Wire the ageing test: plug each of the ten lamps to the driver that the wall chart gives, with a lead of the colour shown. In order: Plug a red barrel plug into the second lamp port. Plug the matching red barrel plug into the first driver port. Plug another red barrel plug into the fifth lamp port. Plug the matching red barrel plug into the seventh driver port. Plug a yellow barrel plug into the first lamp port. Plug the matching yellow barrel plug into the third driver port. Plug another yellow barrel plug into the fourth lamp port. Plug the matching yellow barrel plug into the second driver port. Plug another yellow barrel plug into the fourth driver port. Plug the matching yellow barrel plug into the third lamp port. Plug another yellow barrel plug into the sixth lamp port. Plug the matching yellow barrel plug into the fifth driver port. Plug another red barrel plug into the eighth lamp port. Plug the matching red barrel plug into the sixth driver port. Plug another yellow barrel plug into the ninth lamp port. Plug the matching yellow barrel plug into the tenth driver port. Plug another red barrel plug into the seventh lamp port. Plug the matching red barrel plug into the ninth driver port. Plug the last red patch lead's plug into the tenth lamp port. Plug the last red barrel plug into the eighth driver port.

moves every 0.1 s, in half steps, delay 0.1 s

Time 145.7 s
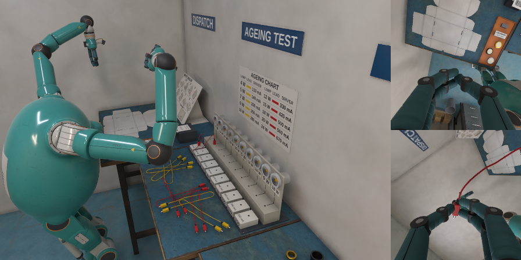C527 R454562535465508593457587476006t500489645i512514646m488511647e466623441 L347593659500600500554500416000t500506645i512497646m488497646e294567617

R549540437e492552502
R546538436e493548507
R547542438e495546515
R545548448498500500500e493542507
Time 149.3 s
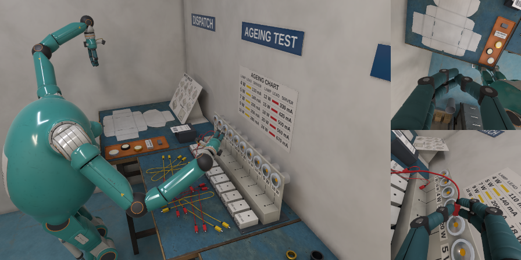C527 R522657529531504595540409491006t500489645i512514646m488511647e439680443 L347593659500600500554500416000t500506645i512497646m488497646e294567617

R520546510535546554500
R520548510541546551500e440554577
R520548508544546546500
R518554509538542539500
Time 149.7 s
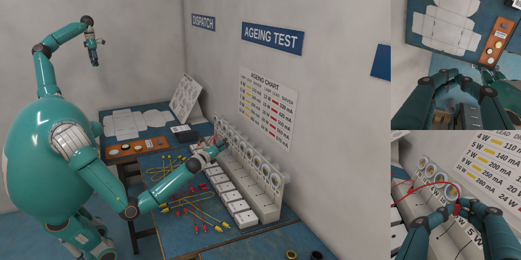C527 R527667531560502580563438454006t500489645i512514646m488511647e429689451 L347593659500600500554500416000t500506645i512497646m488497646e294567617

R516556507533534532500
R513552506522524520500
R513544506512514510500
R509530504505506505500
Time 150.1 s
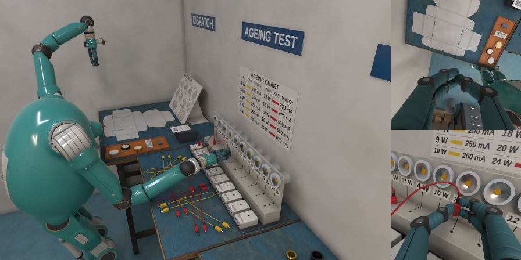C527 R531678533579502561559471425006t500489645i512514646m488511647e417695472 L347593659500600500554500416000t500506645i512497646m488497646e294567617

R504518501
R502508500
hold
hold
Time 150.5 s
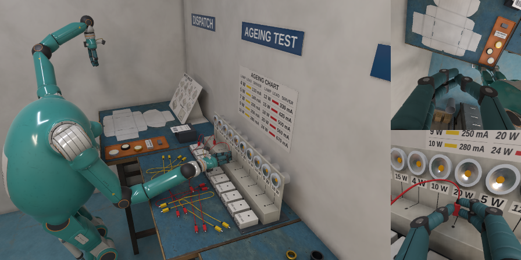C527 R533684533582502558557475421006t500489645i512514646m488511647e417695474 L347593659500600500554500416000t500506645i512497646m488497646e294567617

hold
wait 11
R500506500
R502512500
R502518500500500502500
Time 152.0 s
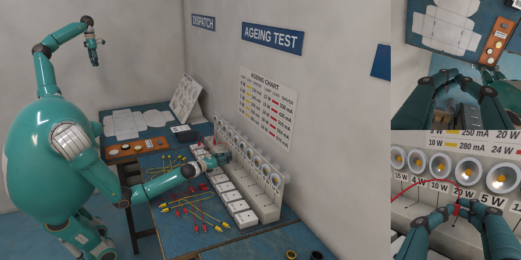C527 R533685533581502558557475421006t500489645i512514646m488511647e417695473 L347593659500600500554500416000t500506645i512497646m488497646e294567617

R502520500
R502520500
R502518500
R500512500
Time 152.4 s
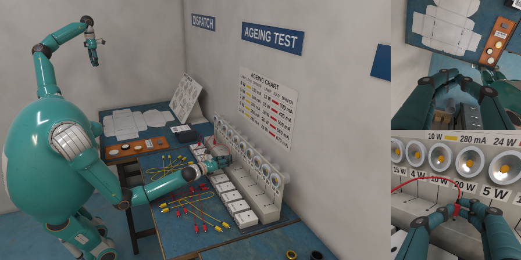C527 R534689533582503558557476421006t500489645i512514646m488511647e417695471 L347593659500600500554500416000t500506645i512497646m488497646e294567617

R498508500
hold
Rt500507497i500495498m500493497
Rt500508497i500494498m500492497
Rt500509496i500493498m500491497
Rt500510495i500492497m500490496
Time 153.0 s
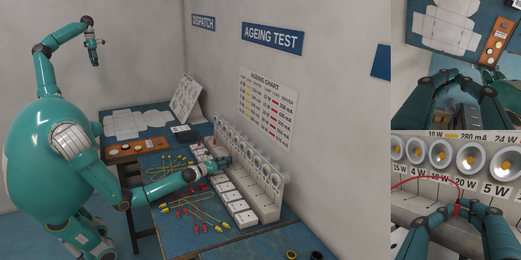C527 R533690533582503558557476421006t500489645i512514646m488512647e417695470 L347593659500600500554500416000t500506645i512497646m488497646e294567617

hold
R502502502
Rt500510496
R500502500
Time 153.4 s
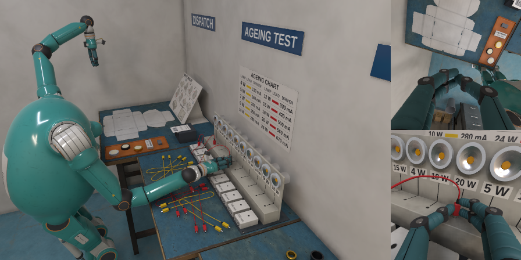C527 R533690533582503558557476421006t500490644i512514646m488512647e418695470 L347593659500600500554500416000t500506645i512497646m488497646e294567617

hold
hold
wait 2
R500506500t500511495i500491497m500489496
R500510500
